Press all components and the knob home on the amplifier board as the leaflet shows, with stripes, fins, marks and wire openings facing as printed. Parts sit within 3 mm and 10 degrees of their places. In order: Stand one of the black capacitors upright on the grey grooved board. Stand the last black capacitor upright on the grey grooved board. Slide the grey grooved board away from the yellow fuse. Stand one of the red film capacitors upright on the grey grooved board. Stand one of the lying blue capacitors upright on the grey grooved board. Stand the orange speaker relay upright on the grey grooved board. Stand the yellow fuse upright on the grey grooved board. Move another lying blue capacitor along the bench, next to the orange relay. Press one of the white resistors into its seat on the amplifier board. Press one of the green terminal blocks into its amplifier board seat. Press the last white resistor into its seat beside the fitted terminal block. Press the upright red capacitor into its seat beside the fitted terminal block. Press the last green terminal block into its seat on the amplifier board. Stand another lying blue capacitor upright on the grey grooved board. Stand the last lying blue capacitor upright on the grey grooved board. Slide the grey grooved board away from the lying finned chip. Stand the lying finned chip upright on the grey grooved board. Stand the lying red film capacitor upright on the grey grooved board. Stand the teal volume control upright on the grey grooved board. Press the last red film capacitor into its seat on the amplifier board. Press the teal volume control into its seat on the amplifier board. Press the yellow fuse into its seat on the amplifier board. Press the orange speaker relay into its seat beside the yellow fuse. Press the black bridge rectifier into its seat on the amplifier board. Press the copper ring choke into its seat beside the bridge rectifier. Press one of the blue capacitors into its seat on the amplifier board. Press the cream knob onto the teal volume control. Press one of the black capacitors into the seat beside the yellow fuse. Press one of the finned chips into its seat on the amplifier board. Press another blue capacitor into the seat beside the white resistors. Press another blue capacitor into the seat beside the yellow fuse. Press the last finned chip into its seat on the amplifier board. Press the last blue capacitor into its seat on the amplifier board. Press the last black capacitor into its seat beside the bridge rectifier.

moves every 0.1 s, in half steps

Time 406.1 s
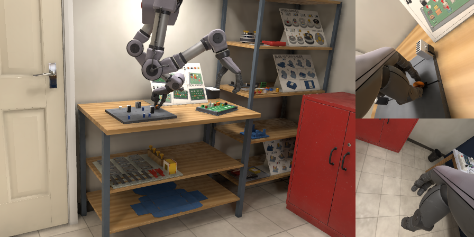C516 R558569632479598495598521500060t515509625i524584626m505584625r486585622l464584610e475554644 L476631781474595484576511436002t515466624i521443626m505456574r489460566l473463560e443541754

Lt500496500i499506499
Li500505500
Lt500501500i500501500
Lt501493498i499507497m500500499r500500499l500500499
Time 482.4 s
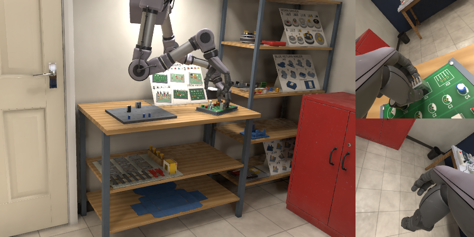C516 R545569624479598495598521499060t515509625i524584626m505584625r486585622l464584610e462554636 L580624797502600496425504566022t514471624i522434625m505434625r488457556l472460551e494545792

Lm500499500r500501505l500501504
Lr500503506l500501504
Lr500502507l500501505
Lr500501505l500501504
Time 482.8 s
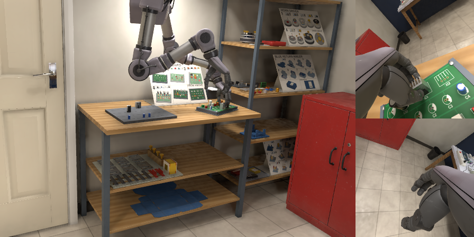C516 R545569624479598495598521499060t515509625i524584626m505584625r486585622l464584610e462554636 L580624797502600496425504566024t515472624i522434625m505433625r489460563l473461556e494545792

Ll500501503
Lr500500502l500501502
hold
L500492500l500501501
L500484500t500499500i500502500m500501500
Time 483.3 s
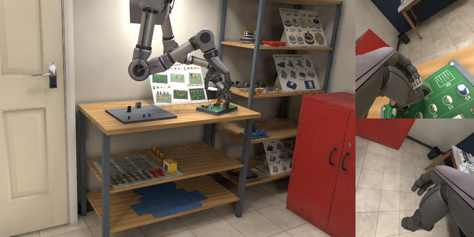C516 R545569624479598495598521499060t515509625i524584626m505584625r486585622l464584610e462554636 L580623797502600496425504566024t515472624i522434625m505433625r489460566l473462559e493545792

L500472500t501498500
L501462502t501491498i500505499m500504499r500500498l500500499
L501450502t500501500i500501500m500500501r500500501l500500501
L500444500t500495499i500503499m500503499r500500499l500500499
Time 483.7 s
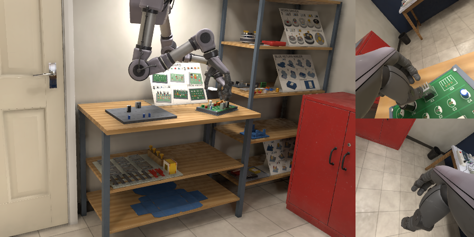C516 R545569624479598495598521499060t515509625i524584626m505584625r486585622l464584610e462554636 L580615797502600497425504566017t515469623i522437625m505435625r489460566l473463559e490544795

L500440500t500503501i500498500m500500501r500500501l500500501
L500444500t500502501
L500466500
hold
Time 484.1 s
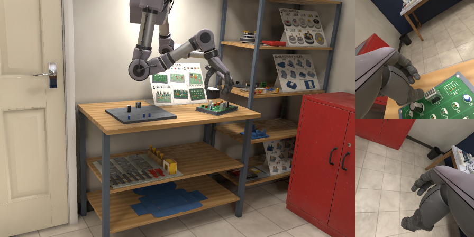C516 R545569624479598495598521499060t515509625i524584626m505584625r486585622l464584610e462554636 L580605797502600497425504566020t515470624i522436625m505436626r489460566l473463560e486541800

hold
hold
B500499501
B503495508
L500500500 B509486520
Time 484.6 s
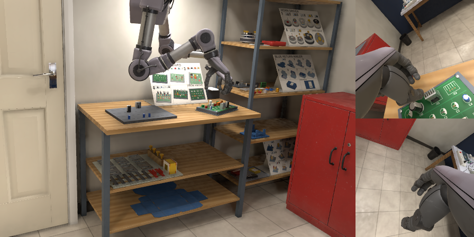C516 R545569624479598495598521499060t515509625i524584626m505584625r486585622l464584610e463554636 L580606797502600496425504566020t515470624i522436625m505436626r489460566l473463560e485541799

B515475535
B521465549
B527457561
B531451570
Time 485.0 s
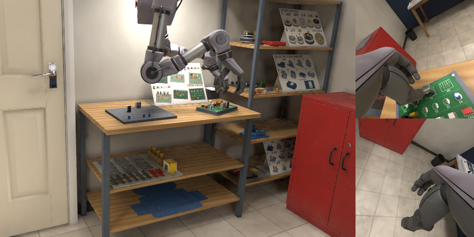C516 R563569622480598492597521513060t515509625i524584626m505584625r486585622l464584610e479554623 L573606798502600497417504555020t515470624i522436625m505436626r489460566l473463560e480541788

B533449573
B535447577
L502500499 B534448576
B532451571
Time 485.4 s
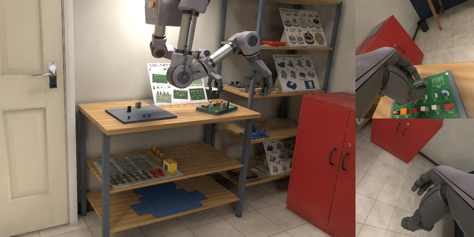C516 R592569623482598487592521533060t515509625i524584626m505584625r486585622l464584610e510554606 L564606797503600497407504536020t515470624i522436625m505436626r489460566l473463560e475541767

B527458561
B522465551
B516473539
B510483524
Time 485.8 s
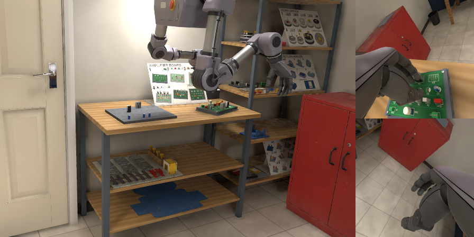C516 R610569627484598485586521546060t515509625i524584626m505584625r486585622l464584610e533554598 L558605796504600498403504522020t515470624i522436625m505436626r489460566l473463560e474541752

B504493510
hold
hold
hold
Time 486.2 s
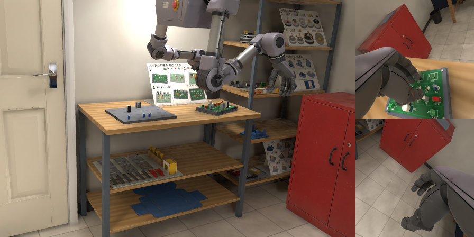C516 R613569628485598485585521549060t515509625i524584626m505584625r486585622l464584610e536554597 L556605796503600498402504520020t515470624i522436625m505436626r489460566l473463560e474541751

hold
hold
L497502499
L482510490502508503500
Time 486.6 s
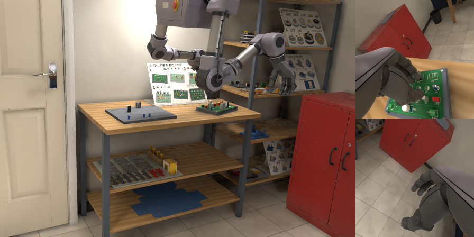C516 R614569628485598485585521549060t515509625i524584626m505584625r486585622l464584610e536554597 L556606796503600498402504520020t515470624i522436625m505436626r489460566l473463560e474541750

L463520478506516506500
L443528467510526508500
L425536456511534510500
L407540446509542511500
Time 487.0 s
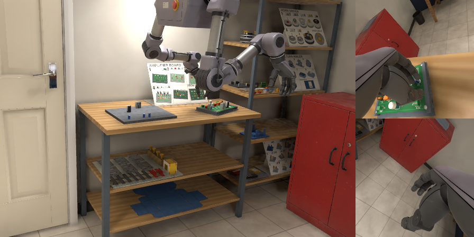C516 R614569628485598485585521549060t515509625i524584626m505584625r486585622l464584610e536554597 L545611789498600504407497536020t515470624i522436625m505436626r489460566l473463560e466540748

L395540437509548511500
L386538430509554511500
L381534424507558512500
L382524423502558511500
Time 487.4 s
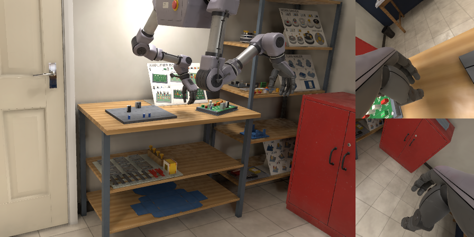C516 R614569628485598485585521549060t515509625i524584626m505584625r486585622l464584610e536554597 L519620773493599513431486571020t515470624i522436625m505436626r489460566l473463560e451537742

L382518423499560510500
L380510420497560507500
L380504416493562504500
L384496415488560503500
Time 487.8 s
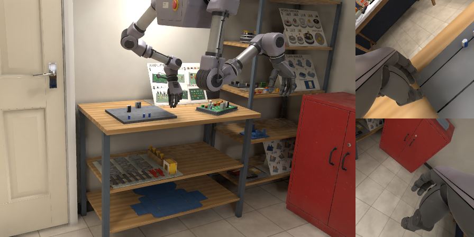C516 R614569628485598485585521549060t515509625i524584626m505584625r486585622l464584610e536554597 L495621755495599513469486594020t515470624i522436625m505436626r489460566l473463560e437529738

L389490415485560502500
L404484425486552499500
L417482435486544499500
L434490448486536499500
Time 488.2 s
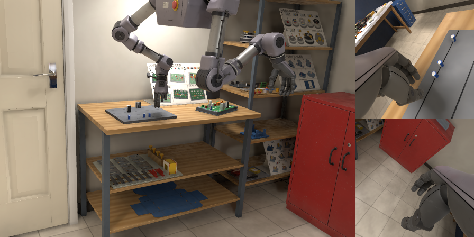C516 R614569628485598485585521549060t515509625i524584626m505584625r486585622l464584610e536554597 L476618739499600505504495600020t515470624i522436625m505436626r489460566l473463560e426519734

L453500460487526498500
L474508476493514500500
L489512490496506500500
L499510498
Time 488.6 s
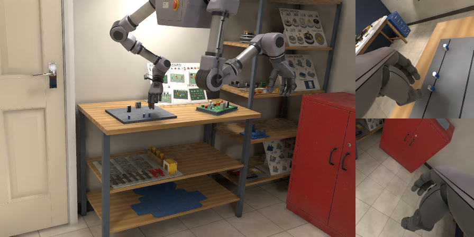C516 R614569628485598485585521549060t515509625i524584626m505584625r486585622l464584610e536554597 L471620735500600500514500599020t515470624i522436625m505436626r489460566l473463560e425519730

hold
hold
hold
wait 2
L490522503502504499500
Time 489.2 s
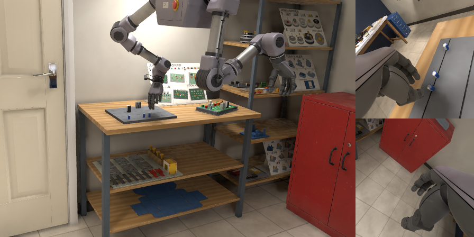C516 R614569628485598485585521549060t515509625i524584626m505584625r486585622l464584610e536554597 L471620735500600500514500599020t515470624i522436625m505436626r489460566l473463560e425520730

L480540505502510499500
L480544502500510500500
L488534503
L495526503
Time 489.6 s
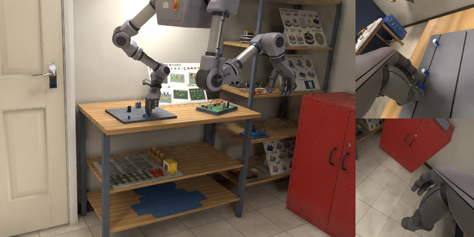C516 R614569628485598485585521549060t515509625i524584626m505584625r486585622l464584610e536554597 L468628736500600500519500598020t515470624i522436625m505436626r489460566l473463560e428526725

L497520499
hold
L500504500
hold
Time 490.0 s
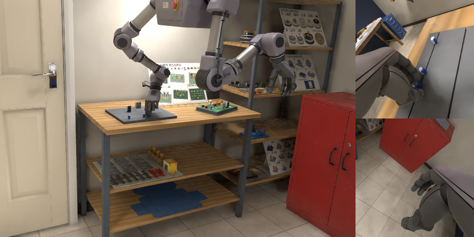C516 R614569628485598485585521549060t515509625i524584626m505584625r486585622l464584610e536554597 L468631736500600500519500598020t515470624i522436625m505436626r489460566l473463560e430528723

hold
Lt500498500m500503499
Lt500495500i500504500m500506499
Lt500495500m500506500
Lt500495500i500504500m500505500
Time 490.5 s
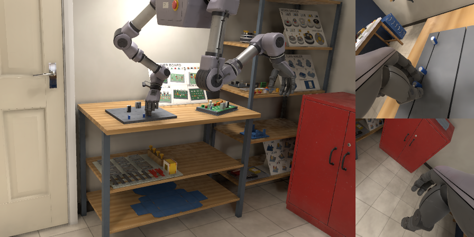C516 R614569628485598485585521549060t515509625i524584626m505584625r486585622l464584610e536554597 L468631735500600500519500598012t515467624i522438625m505441625r489460566l473463560e430528723

Lt500495500i500504500m500505500
Lt500495500i500504500m500505500
Lt500500499i500504500m500500499
Lt500496499i500501500m500503499
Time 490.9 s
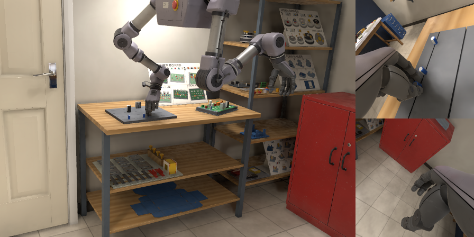C516 R614569628485598485585521549060t515509625i524584626m505584625r486585622l464584610e536554597 L468630735500600500519500598007t515465625i521442625m505443626r489460566l473463560e430528723

Lt501488496i500504498m500506497r500500498l500500498
Lt501484495i500505498m500508497r500500497l500500497
hold
Lt501487496i500506498r500500497l500500497
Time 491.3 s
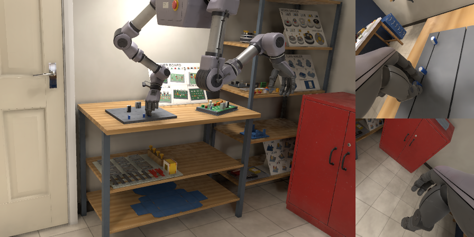C516 R614569628485598485585521549060t515509625i524584626m505584625r486585622l464584610e536554597 L468631735500600500519500598005t515462624i521442625m505444626r489460564l473463558e430528723

Lr500500497
Ll500500498
Lr500500497l500500498
hold
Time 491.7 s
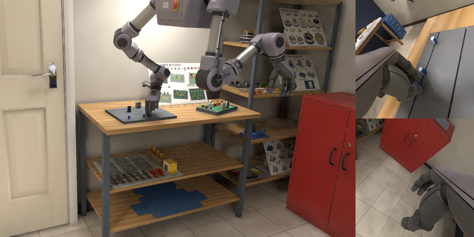C516 R614569628485598485585521549060t515509625i524584626m505584625r486585622l464584610e536554597 L468631735500600500519500598005t515462624i521442625m505444626r489460560l473463555e430528723

L500494500r500499497l500499498
L500486500
L500478500
L500472500r500499499l500499498
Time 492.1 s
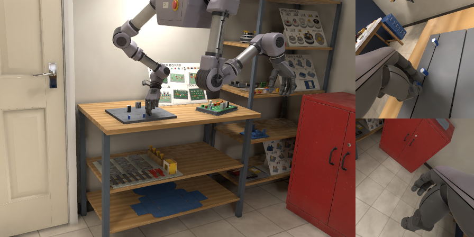C516 R614569628485598485585521549060t515509625i524584626m505584625r486585622l464584610e536554597 L468628735500600500519500598005t515462624i521442625m505444626r488459557l473462553e428526724

L500466500
L501464502
L503464510505494504500
L507470519510486508500
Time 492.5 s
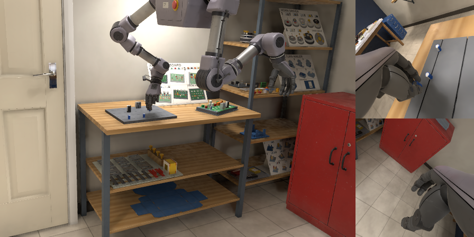C516 R614569628485598485585521549060t515509625i524584626m505584625r486585622l464584610e536554597 L468621736499600501518499598004t515462624i521442625m505444626r488458556l472461551e424519730

L511484531515478514500
L514500538521470516500
L518508545526460520500
L521510550528454520500
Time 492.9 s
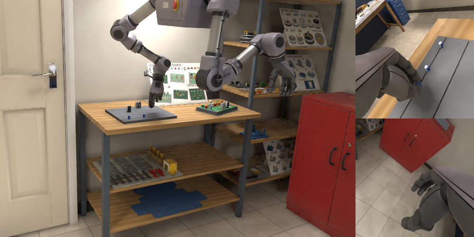C516 R614569628485598485585521549060t515509625i524584626m505584625r486585622l464584610e536554597 L470619744486598514497486599004t515462624i521442625m505444626r488458556l472461551e425518733

L528510555534446522500
L532510558537438522500i499507497m500508496r500499499l500499500
L539510558538430521500t502485495i499508497m500509496
L545510559539424519500t502483494i499509497m500510495
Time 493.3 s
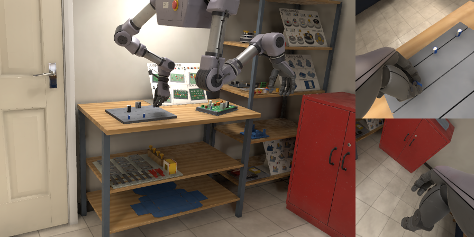C516 R614569628485598485585521549060t515509625i524584626m505584625r486585622l464584610e536554597 L475621757461589525461460583004t515462624i521442625m505444626r488457556l472460551e430525731

L553508557540420516500t502482493
L556508555540418513500
L561506548540418509500
L567506546540418504500
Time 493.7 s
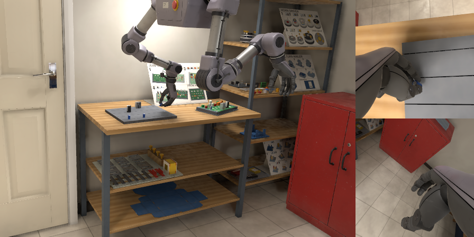C516 R614569628485598485585521549060t515509625i524584626m505584625r486585622l464584610e536554597 L485622768439577518430437535004t515462624i521442625m505444626r488457556l472460551e441536728

L575504544538416498500
L581504542536416495500
L589502540537418492500
L597500538537416487500
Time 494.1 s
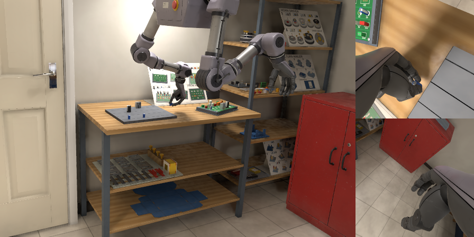C516 R614569628485598485585521549060t515509625i524584626m505584625r486585622l464584610e536554598 L499623776435576501425436481004t515462624i521442625m505444626r488457556l472460551e455546724

L604496538536418483500
L607494539536420479500
L616488538537420473500
L618484534535424470500
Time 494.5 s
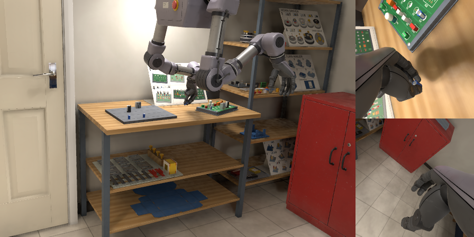C516 R614569628485598485585521549060t515509625i524584626m505584625r486585622l464584610e536554598 L524622785453587485452461422004t515462624i521442625m505444626r488457556l472460551e475553722

L617480533533428466500
L614478532533434466500
L604476526529444466500
L595474523525452469500
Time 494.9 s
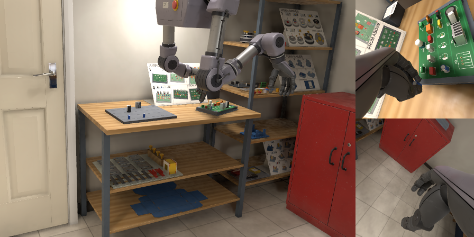C516 R614569628485598485585521549060t515509625i524584626m505584625r486585622l464584610e536554598 L549618792481598490489488401004t515462624i521442625m505444626r488457556l472460551e493555720

L578476518520462472500
L566480514518470475500
L555492509514476480500
L541502506510482485500t501489496i499507497m500507496
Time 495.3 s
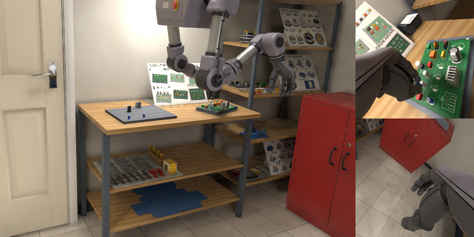C516 R614569628485598485585521549060t515509625i524584626m505584625r486585622l464584610e536554597 L564614796500600501512501401004t515462624i521442625m505444626r488457556l472460551e504554719

L521510504507490491500
L505514501
L498512501m500507497
L500504500
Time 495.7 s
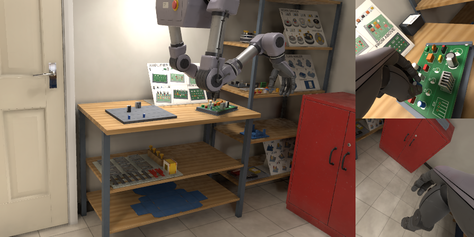C516 R614569628485598485585521549060t515509625i524584626m505584625r486585622l464584610e536554597 L567616797504600504516503401004t515463624i521442625m505444625r488457556l472460551e507553719

hold
hold
L501510502498500501500
L502522503497502502500
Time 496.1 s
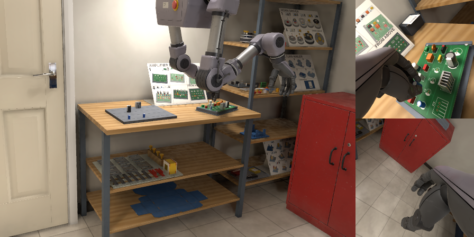C516 R614569628485598485585521549060t515509625i524584626m505584625r486585622l464584610e536554597 L567617797503600504516503401004t515463624i521442625m505444625r488457556l472460551e507553719

L502530503
L500532500
L499530498
L500526500
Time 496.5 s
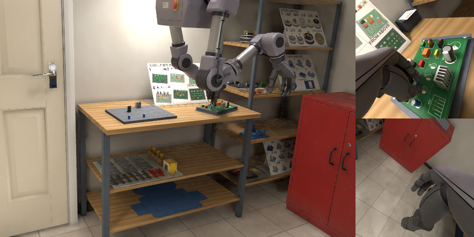C516 R614569628485598485585521549060t515509625i524584626m505584625r486585622l464584610e536554597 L567623797503600503515502401004t515463624i521442625m505444625r488457556l472460551e509552720

L500518500
L500510500
L500506500
L500504500
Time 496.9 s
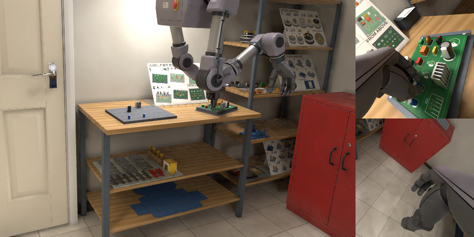C516 R614569628485598485585521549060t515509625i524584626m505584625r486585622l464584610e536554597 L567626797503600503515502401004t515463624i521442625m505444625r488457556l472460551e510552721

L500504500
L499504498
L499506498
L498508497
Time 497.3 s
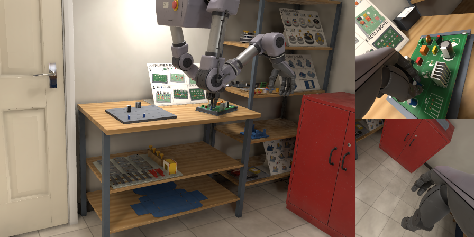C516 R614569628485598485585521549060t515509625i524584626m505584625r486585622l464584610e536554597 L567627797503600503515502401004t515463624i521442625m505444625r488457556l472460551e510552721

L498508497t501486495i499507498m500508496
L498508497t501484495i499508498m500509496
L498508497t501483494i499509497
hold
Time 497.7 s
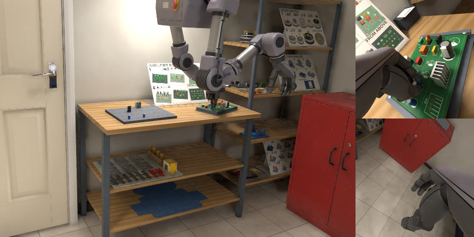C516 R614569629485598485585521549060t515509625i524584626m505584625r486585622l464584610e536554597 L567627797503600503515503401004t515462624i521442625m505444625r488457556l472460551e510552721

Lm500510495
hold
hold
L497508495
hold
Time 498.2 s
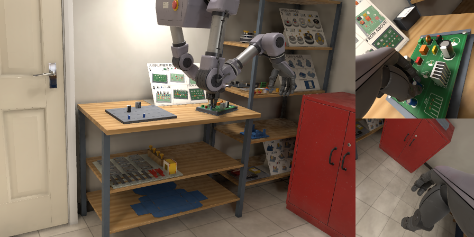C516 R614569629485598485585521549060t515509625i524584626m505584625r486585622l464584610e536554597 L567627797503600503515503401004t515462624i521443625m505444625r488457556l472460551e510552721

hold
L497510495
L496512493
L496514493
hold
